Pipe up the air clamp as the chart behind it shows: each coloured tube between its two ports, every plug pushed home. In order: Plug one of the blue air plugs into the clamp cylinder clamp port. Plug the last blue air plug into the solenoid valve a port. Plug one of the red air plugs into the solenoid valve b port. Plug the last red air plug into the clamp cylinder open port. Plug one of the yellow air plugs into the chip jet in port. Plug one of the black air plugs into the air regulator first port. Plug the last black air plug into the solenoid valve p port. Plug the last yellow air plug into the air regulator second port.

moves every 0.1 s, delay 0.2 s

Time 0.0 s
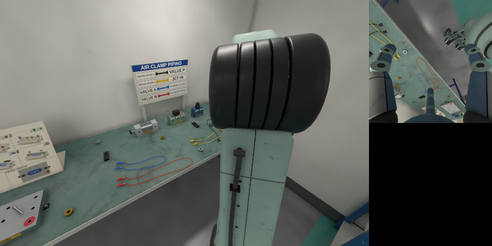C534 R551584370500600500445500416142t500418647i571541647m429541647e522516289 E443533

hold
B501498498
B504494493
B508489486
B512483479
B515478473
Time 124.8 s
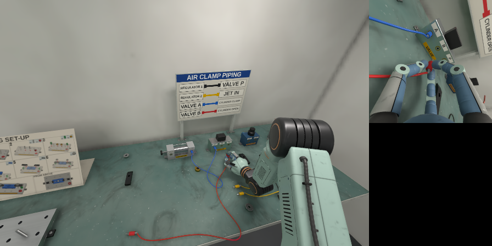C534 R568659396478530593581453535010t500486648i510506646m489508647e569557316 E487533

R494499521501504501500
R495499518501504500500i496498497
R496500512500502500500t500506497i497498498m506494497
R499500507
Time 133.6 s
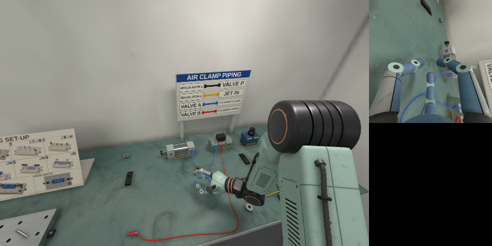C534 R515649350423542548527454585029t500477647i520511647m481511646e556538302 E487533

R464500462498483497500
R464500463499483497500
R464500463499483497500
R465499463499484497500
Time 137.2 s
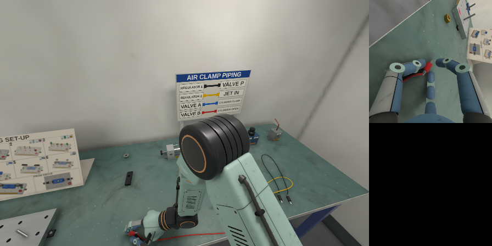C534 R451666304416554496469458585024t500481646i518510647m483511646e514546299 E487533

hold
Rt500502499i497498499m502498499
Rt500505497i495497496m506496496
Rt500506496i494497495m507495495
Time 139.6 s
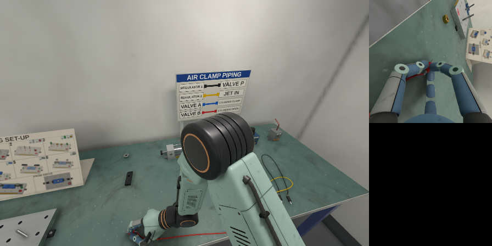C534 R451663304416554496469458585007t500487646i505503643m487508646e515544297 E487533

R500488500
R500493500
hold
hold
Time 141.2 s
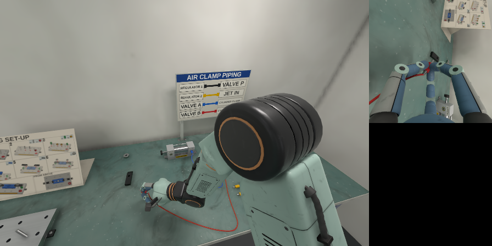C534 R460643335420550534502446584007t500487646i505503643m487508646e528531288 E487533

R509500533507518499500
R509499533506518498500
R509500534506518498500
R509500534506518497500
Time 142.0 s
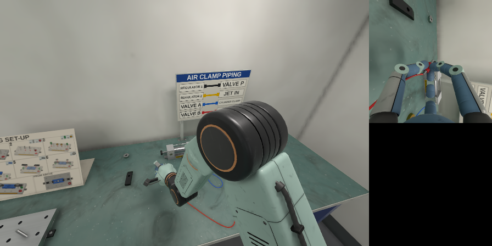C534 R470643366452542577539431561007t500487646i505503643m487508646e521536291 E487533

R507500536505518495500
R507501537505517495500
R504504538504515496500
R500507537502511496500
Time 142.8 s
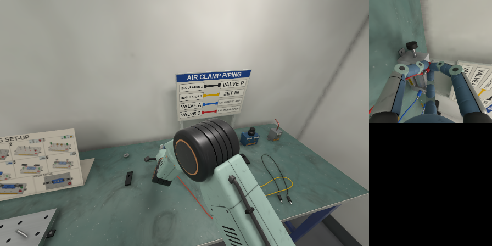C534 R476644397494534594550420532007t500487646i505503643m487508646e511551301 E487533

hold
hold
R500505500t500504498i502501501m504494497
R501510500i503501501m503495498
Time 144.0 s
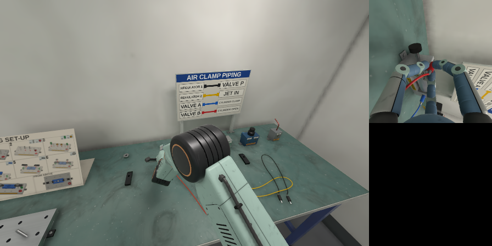C534 R476649401496533594551420531012t500488646i511507646m487510647e508556304 E487533

Ri499499500
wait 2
Rt500503498i495497497m505493496
R500502500t500504498i493496497m507492496
R500496497499500501500
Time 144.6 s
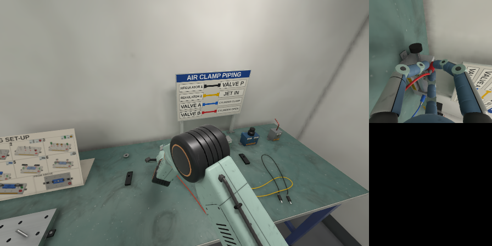C534 R476650401496533594551420531012t500489646i512507646m488511647e508556304 E487533

R502491492499499503500
R508492483499499508500t500504498i494497497m507495496
R514498474499499512500t500502499i497499499m505497498
R516501470499499513500
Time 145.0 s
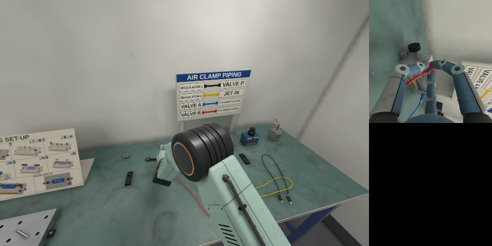C534 R477647398493534594553422532010t500489646i511506646m488509646e510554303 E487533

R516502470499499513500t500503498i497499498m505497497
R514506472499499514500t500504498i496498498m506497497
R512511475499499513500t500505498i495497497m507496496
R509516480498499512500t500504498m506496497
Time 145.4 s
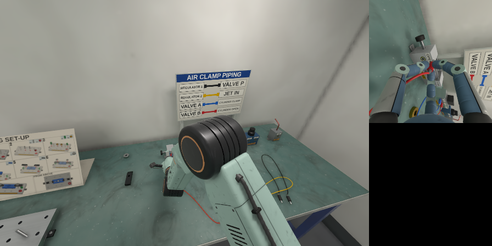C534 R483648385485533593567434534010t500488646i511506646m488509646e514548300 E487533

R507520485499500512500t500502499i497499498m504497498
R505519490499500509500
R502516493499500506500
R501509497500500504500t500503499
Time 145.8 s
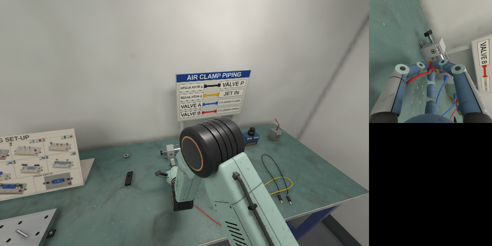C534 R486655377479531593578449536010t500488646i511506645m488509646e514550302 E487533

R500504498
R500501500
hold
hold
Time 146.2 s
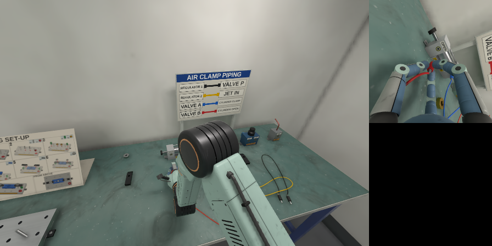C534 R487658375477531592580453536011t500488646i512506645m488509646e513554305 E487533

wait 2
R498500509
R495501519499500500500
R495501524
R495501525499500500500
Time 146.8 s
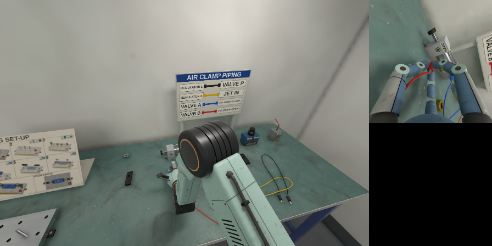C534 R486658378477531592580452536011t500488646i512506645m488509646e513554305 E487533

R495501523
R495500519499500499500
R497500513
R499501507
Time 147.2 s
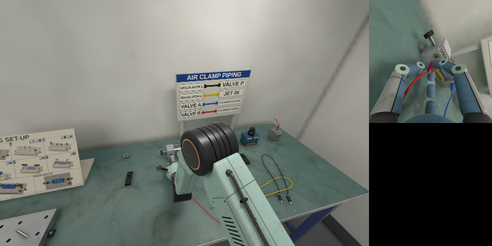C534 R484659388477532592580453536011t500488646i512506645m488509646e514557308 E487533

R500501504
R500501503
R500501503
R500501503
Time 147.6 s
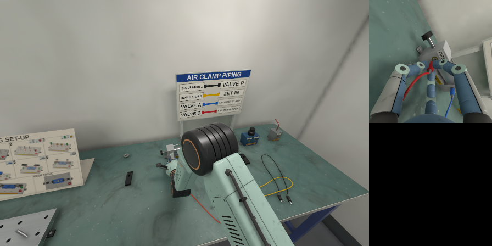C534 R483659392477533592580452537011t500488646i512506645m488509646e514558308 E487533

R500500503
hold
R499500502
R499500503t500504498i496498499m505498497
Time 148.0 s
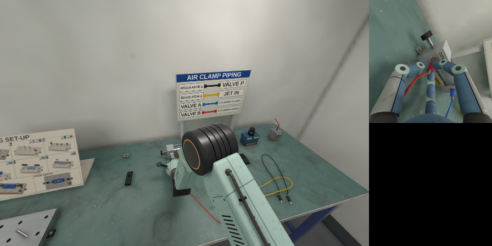C534 R483659393477533592580452537011t500488646i512506645m488509646e515558309 E487533

Rm506498497
Rt500505498i495498499m507497497
Rt500505497i495498498
hold
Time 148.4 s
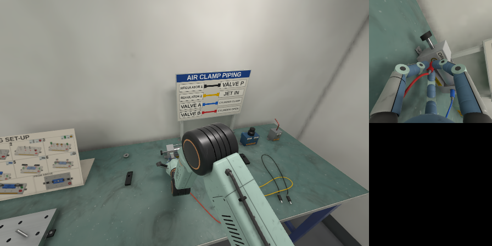C534 R483659393477533592580452537010t500489646i511506645m488510646e515558309 E487533

Rt500507496i493497496m510495495
Rt500513493i485493492m517491490
R499501502t500517490i480490487m522487485
R499501502
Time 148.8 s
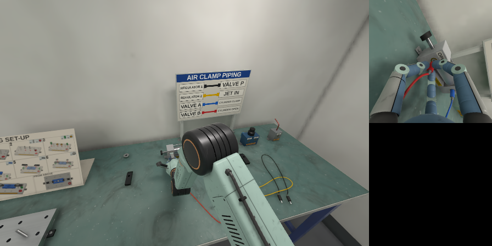C534 R483659393477533592580452537010t500489645i511506645m489510646e515558309 E487533

R499501503i479490487
R499501504
R499501506t500515491
R498502507m520486486
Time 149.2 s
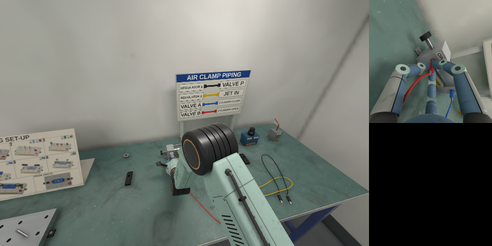C534 R483659394477532592580452536008t500491644i511505645m490510645e515558309 E487533

R498502507
R498502507
R498502508
R498502509
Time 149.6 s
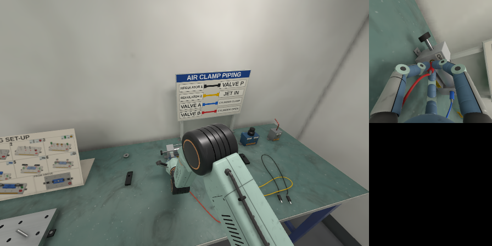C534 R483659395477532592580452536008t500491644i511505645m490510645e515559310 E487533

R498502509
R498502509t500514492i479489487m520484486
hold
hold
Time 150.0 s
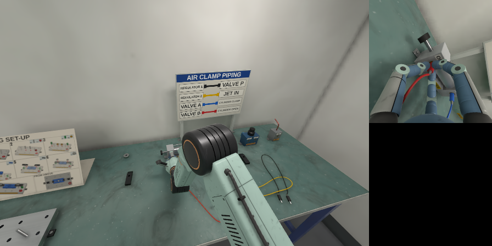C534 R482659397477532592580452536008t500490644i511505645m490510645e515559310 E487533

R499502503t500508496i489494494m511492494
R500502500t500501500i500501500m501500500
Rt500498500i502501500m498501500
R500501500t500496500i503503500m496502500
R501501498501500501500t500493500i505504500m494502500
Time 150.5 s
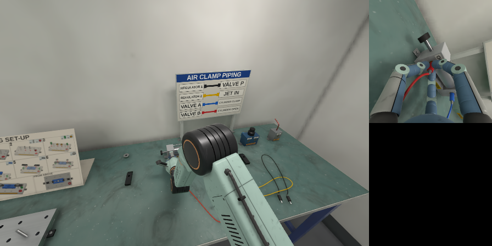C534 R482659396477532592580452536010t500489645i512505645m489510646e515559310 E487533

R502501494502500501500t500492500i506505501m494501500
R503501492503500501500t500494501m496499501
R502500493503500501500t500502502i499500502m501496501
R502500493503501501500t500502501i498499501m502497501
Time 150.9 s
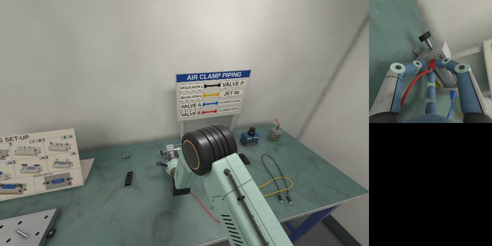C534 R483659394477530592580452536023t500481645i517509645m483512646e515559310 E487533

R502500493503501501500t500504500i497498500m504497500
Rt500505500i495498500m505497500
R501501499i496498500
Rt500505500i496498500m505497500
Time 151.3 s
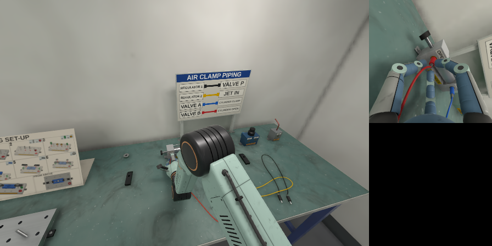C534 R484659391478526594582452533019t500484646i516509646m485509647e514560310 E487533

R500500501t500505500i495497500m505497500
Rt500506500m505497500
R500500502t500506500i495497500m505497500
R500500503t500506499i499500499m505497499
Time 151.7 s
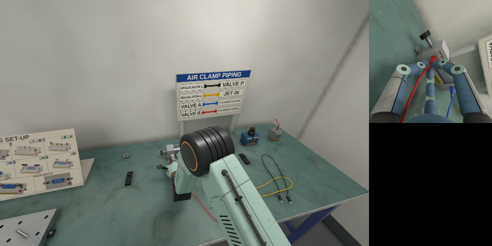C534 R484659391478526594582452533007t500489647i511506647m491505647e513561310 E487533

R500500505t500505498i495497498m505497498
R499500507t500510495i488493494m512494493
R498500509t500514492i482490490m517491489
R498501512t500515491i481489488m519490487
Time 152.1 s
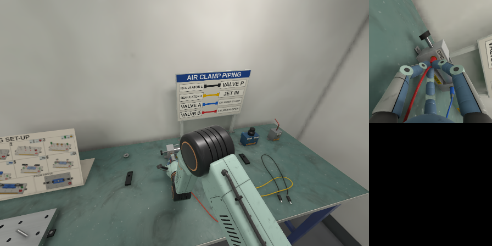C534 R484659392478526594581452533003t500492648i510506647m492504648e513561311 E487533

R497501515
R496502517i482490489
R496502519
R496502519
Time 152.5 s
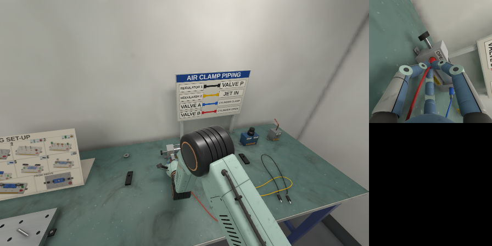C533 R483659394478525594581452532002t500492647i509505645m491501647e513561312 E487533

Rt500515492i484490491m520493488
R497503515t500509494i490494495m513497492
R498503512t500496498i502501500m500504497
R499503509t500488500i511506503m491509500
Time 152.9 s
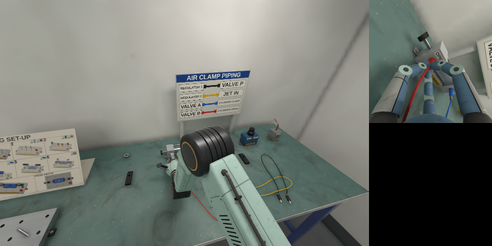C533 R483658394477525594581452532003t500491647i508505644m490499647e513561312 E487533

R500503505t500487501i512507504m489510501
R500503500t500488501i514509506m491511502
R501500493t500495500i506504502m496506501
Rt500499500i501501500m500502500
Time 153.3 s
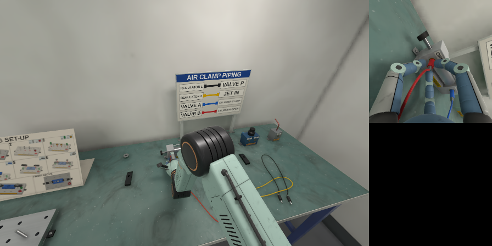C534 R484659394478526594582452533024t500479647i517509646m482507646e514561310 E487533

Rt500501500
hold
Rt500501500
R500499499
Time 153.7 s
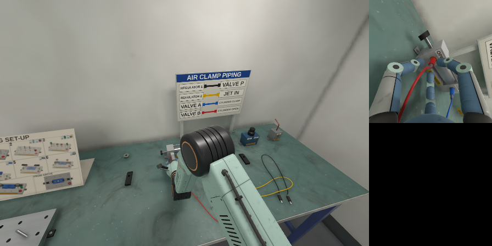C534 R484659392478526594582452533030t500477647i520512647m480511647e514561310 E487533

R502492494
R503484488
R505476480
R506471475
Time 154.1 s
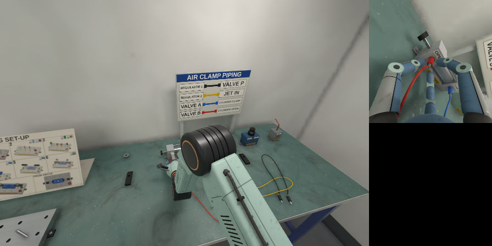C534 R484657390478526594581452533030t500477647i520511647m480511647e514559309 E487533

R507470473
R507472474
R505478480
R503486487
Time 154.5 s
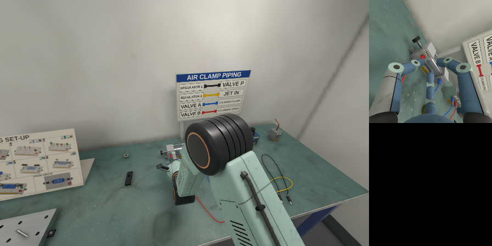C534 R487645380477526594581452533030t500477647i520511647m480511647e517547301 E487533

R501494494
R500498499
hold
hold
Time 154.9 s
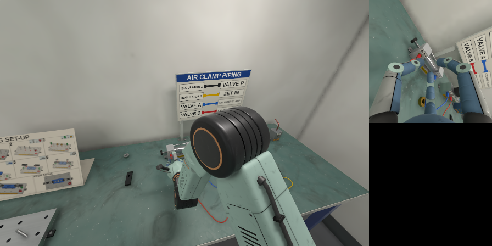C534 R488639375478526594581452533030t500477647i520511647m480511647e519540295 E487533

hold
B500499500
B500497500
B500494500
R501500500 B500492500
B501489500
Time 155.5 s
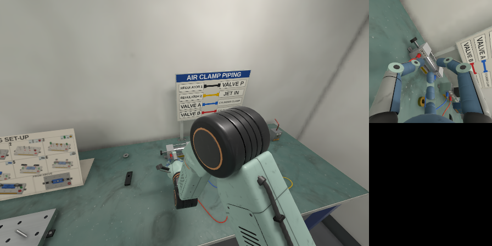C534 R488639375478526594581452533030t500477647i520511647m480511647e519540295 E487533

B501487500
B501485500
B501483500
B501480500
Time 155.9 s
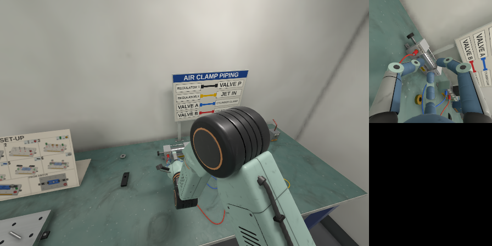C534 R488639375478526594582452533030t500477647i520511647m480511647e518540295 E487533

B501478500
B501476500
B501474500
B501473500
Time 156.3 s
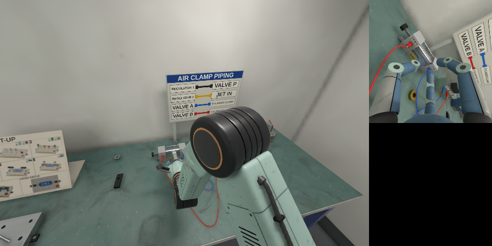C534 R488639375478526594582452533030t500477647i520511647m480511647e518540295 E487533

B502471500
B502470500
B502468501
B502466501
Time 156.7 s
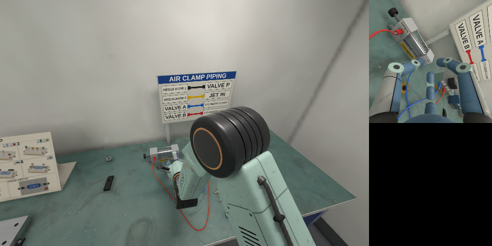C534 R488639375478526594582452533030t500477647i520511647m480511647e518540295 E487533

B502465500
B501464500
B501463500
B502463500
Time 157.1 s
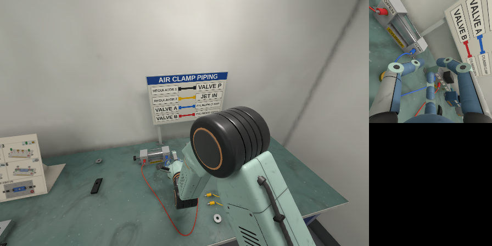C534 R488639375478526594582452533030t500477647i520511647m480511647e517540295 E487533

B502461500
B502460500
B502461500
B502460500
